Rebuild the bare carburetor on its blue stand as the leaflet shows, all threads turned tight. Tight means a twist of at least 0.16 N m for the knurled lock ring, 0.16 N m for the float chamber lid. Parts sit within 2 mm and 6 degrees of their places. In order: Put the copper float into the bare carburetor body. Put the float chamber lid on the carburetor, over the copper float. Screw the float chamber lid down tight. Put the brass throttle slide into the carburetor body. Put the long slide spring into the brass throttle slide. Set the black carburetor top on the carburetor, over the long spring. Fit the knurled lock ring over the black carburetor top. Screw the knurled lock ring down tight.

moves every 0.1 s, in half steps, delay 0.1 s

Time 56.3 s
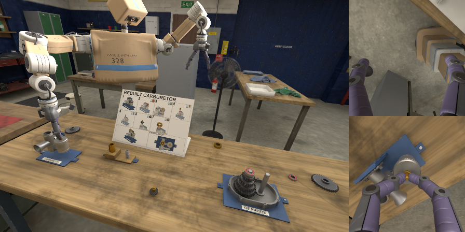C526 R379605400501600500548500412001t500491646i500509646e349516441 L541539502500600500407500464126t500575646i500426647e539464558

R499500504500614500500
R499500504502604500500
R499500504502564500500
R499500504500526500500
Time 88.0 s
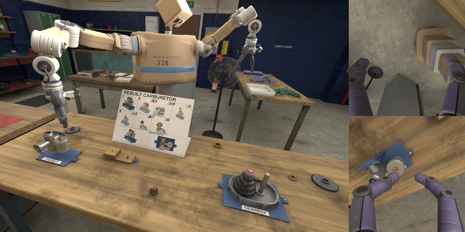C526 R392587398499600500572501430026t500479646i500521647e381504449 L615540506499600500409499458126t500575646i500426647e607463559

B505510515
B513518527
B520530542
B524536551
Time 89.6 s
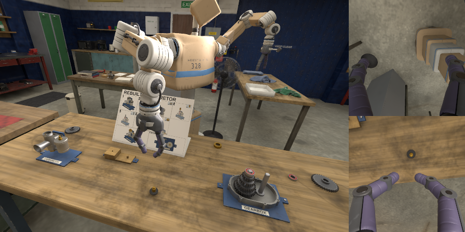C526 R487588357499600500592501460026t500479646i500521647e460504404 L657539537500600500429500429126t500575646i500426647e632463587

hold
hold
hold
hold
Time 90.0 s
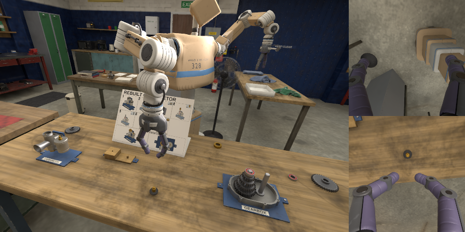C526 R488588357500600500592500461026t500479646i500521647e463504402 L656539538500600500430500428126t500575646i500426647e632463588

hold
hold
hold
R497516504500496500500 Le495508491
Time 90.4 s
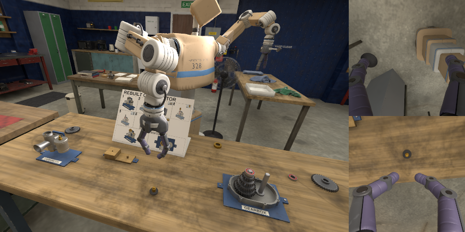C526 R488588357500600500592500461026t500479646i500521647e464504402 L657539537500600500430500429126t500575646i500426647e633463587

R499538504500492500500
R499556504500490500500
R499566504498486500500
R497578506498482500500e505544493
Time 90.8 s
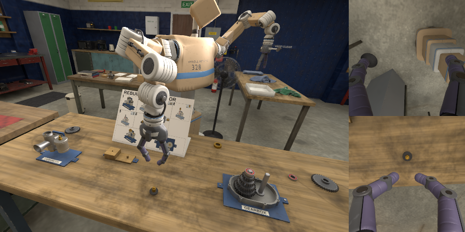C526 R488598357500600501594501466026t500479646i500521647e464508402 L657539537500600500430500429126t500575646i500426647e632464587

R497580506498482498500e509550495
R497570504498486498500
R499558504498490500500
R499542504
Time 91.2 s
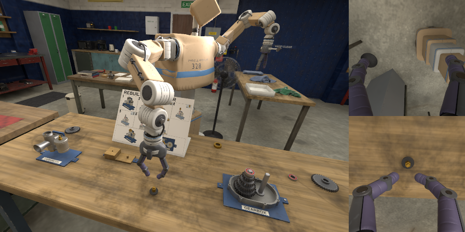C526 R488615357500600500597500478026t500479646i500521647e466517401 L657539537500600500430500429126t500575646i500426647e632463587

R500526502
R500512502
hold
hold
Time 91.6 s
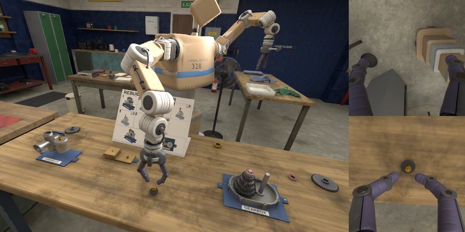C526 R488621357500600500598500479026t500479646i500521647e468521400 L657539537500600500430500429126t500575646i500426647e632463587

hold
R500510502
R502524500
R502532500500500498500
R502532500
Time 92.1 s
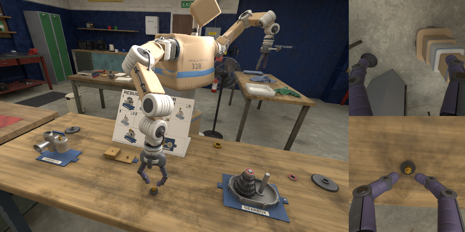C526 R488624357500600500598500479026t500479646i500521647e470523400 L657539537500600500430500429126t500575646i500426647e632463587

R500526502500500500500
R499518504
R499508504
hold
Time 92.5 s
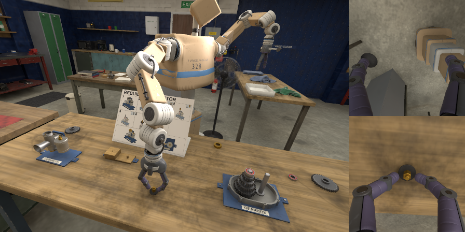C526 R488630357500600500598500479026t500479646i500521647e473528400 L657539537500600500430500429126t500575646i500426647e632463587

hold
Rt500505500i500495500
hold
Rt500505500i500495500
Rt500505500i500495500
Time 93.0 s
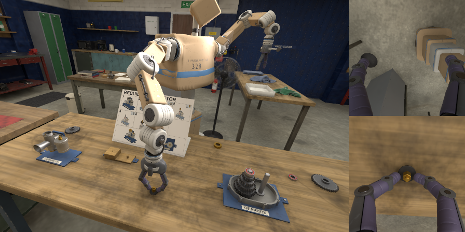C526 R488631357500600500598500479019t500482646i500518647e473528400 L657539537500600500430500429126t500575646i500426647e632463587

Rt500505500i500495500
Rt500505500i500495500
Rt500501500i500499500
Rt500504498i500492497
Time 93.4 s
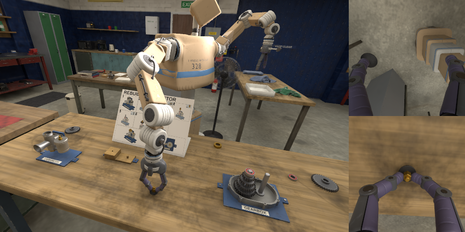C526 R488631357500600500598500479010t500487646i500514647e473528400 L657539537500600500430500429126t500575646i500426647e632463587

Rt500509496i500485493
Rt500513494i500480490
R500492502
R500476502500502500500i500482492
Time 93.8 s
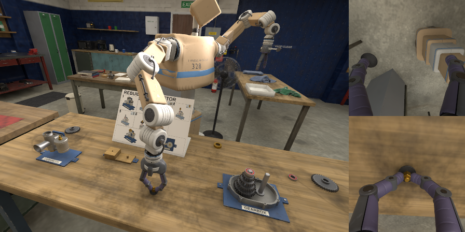C526 R488631357500600500598500479008t500488646i500512646e473528400 L657539537500600500430500429126t500575646i500426647e632463587

R501454504500504500500
R507434505500508500500
R517420505500512500500
R534412505500516500500
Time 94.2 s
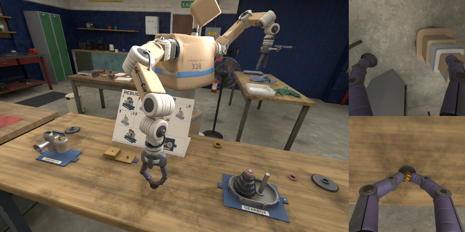C526 R489620357501600500597499474008t500488646i500512646e470523400 L657539537500600500430500429126t500575646i500426647e632463587

R548408506502518500500
R560410505502520500500
R566414506500520500500e539458494
R562424508500518500500e543456497
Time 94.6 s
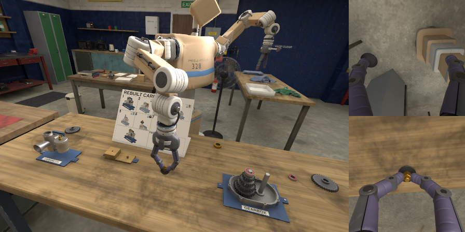C526 R500602357501600500592499461007t500488645i500512646e471514400 L657539537500600500430500429126t500575646i500426647e632463587

R555432509502514500500e547458497
R541444507502510502500e543468499
R530456505500508500500e536472500
R515476504
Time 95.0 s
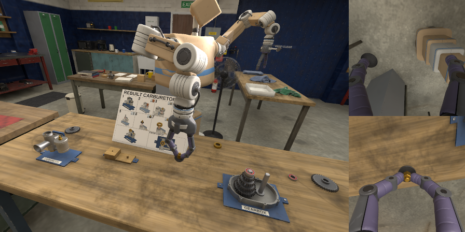C526 R511588358500600500588500453007t500488645i500512646e478506399 L657539537500600500430500429126t500575646i500426647e632463587

hold
hold
hold
hold
hold
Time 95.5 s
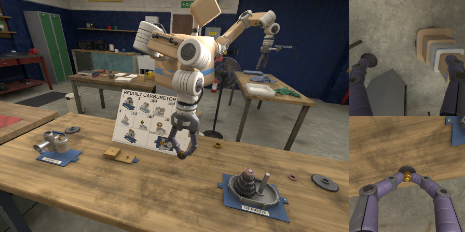C526 R512587358501600500587500451007t500488645i500512646e480504399 L657539537500600500430500429126t500575646i500426647e632464587

B498498496
B491494483
B482487465
B474482450
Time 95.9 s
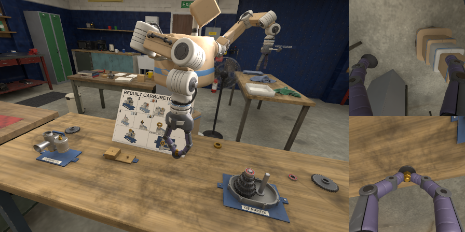C526 R504587359500600500586500448007t500488645i500512646e475504401 L656540534499600500428500431126t500575646i500426647e632464585

R488498502 B469479441
B467477437
B468478439
B473481447
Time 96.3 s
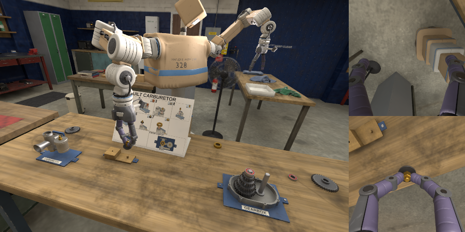C526 R458587370501600500575499434007t500488645i500512646e440503415 L637539515500600500417500445126t500575646i500426647e625464571

B480486461
B489492478
B496494488
B496487481
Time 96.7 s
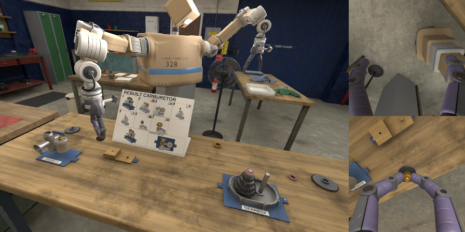C526 R434587380501600500568499427007t500488645i500512646e418504428 L627539506500600500411500454126t500575646i500426647e620464560

B493477465
B490468450
B488461439
B487460437
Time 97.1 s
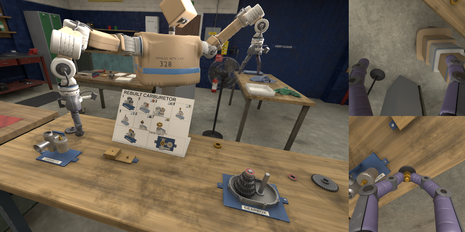C526 R406587387500600500559500419007t500488645i500512646e398504436 L613539489500600500407500464126t500575646i500426647e612463548

B487461438
B490468449
B493477463
B496488481
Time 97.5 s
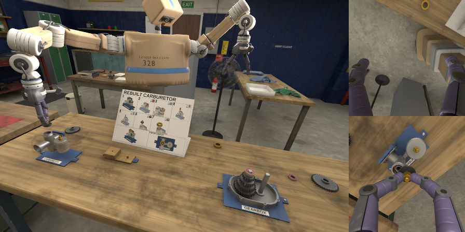C526 R366587403501600500545499411007t500488645i500512646e366504454 L587539469500600500402501481126t500575646i500426647e597464526

hold
hold
hold
hold
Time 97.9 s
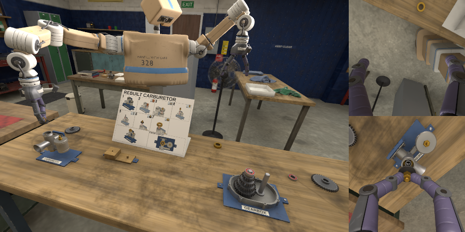C526 R363586405500600500543500410007t500488645i500512646e360503457 L585540467500600500402500482126t500575646i500426647e593464522

hold
hold
hold
hold
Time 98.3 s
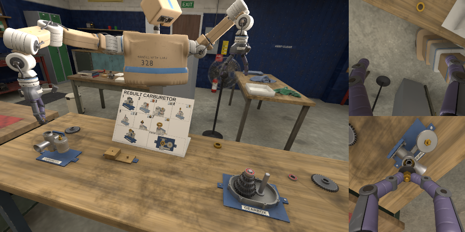C526 R362587405501600500543499410007t500488645i500512646e360504458 L584539468500600500402500482126t500575646i500426647e593464522

R504510501500510500500
R506524499500520500500
R504530499500526502500
R504530499500528502500
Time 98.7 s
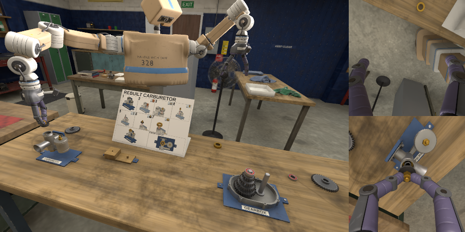C526 R363590405500600500534500406007t500488645i500512646e361505457 L585539468500600500402500482126t500575646i500426647e593464522

R502530500500522500500
R501530504500514500500
R501526504
R501518504
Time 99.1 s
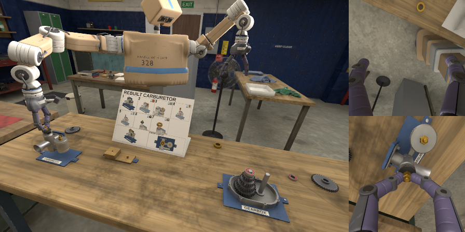C526 R363598404500600501520501402007t500488645i500512646e362510455 L585539468500600500402500482126t500575646i500426647e593464522

R502508502498500500500
hold
hold
hold
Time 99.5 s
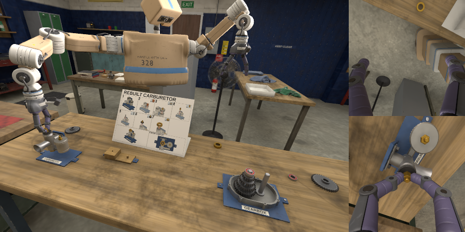C526 R363599404500600500520500402007t500488645i500512646e362511455 L584539468500600500402500482126t500575646i500426647e593464522

R504488503
R504474503
R501470504
R501474504
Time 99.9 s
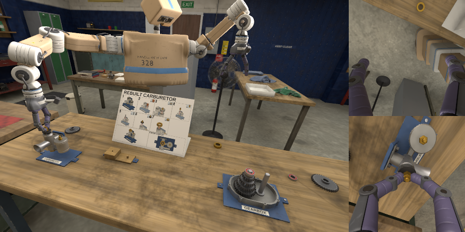C526 R364596404500600500520500402007t500488645i500512646e362510455 L585539467500600500402500482126t500575646i500426647e593464522

R501484504
hold
hold
hold
hold
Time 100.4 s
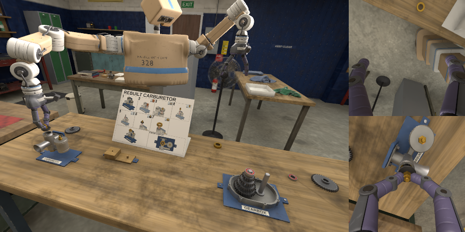C526 R364594404500600500520500402007t500488645i500512646e361509456 L585539468500600500402500482126t500575646i500426647e593464522

R499496504
R499496506
R499498506
hold
hold
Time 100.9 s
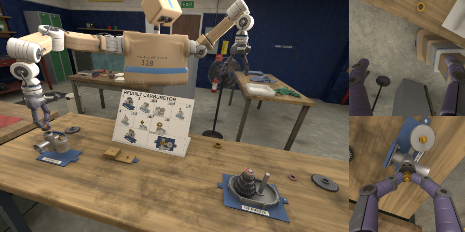C526 R363594404500600500520500402007t500488645i500512646e361509456 L585539468500600500402500482126t500575646i500426647e593464522

hold
R502510502500494500500
R500522502500488500500
R500522502500490500500
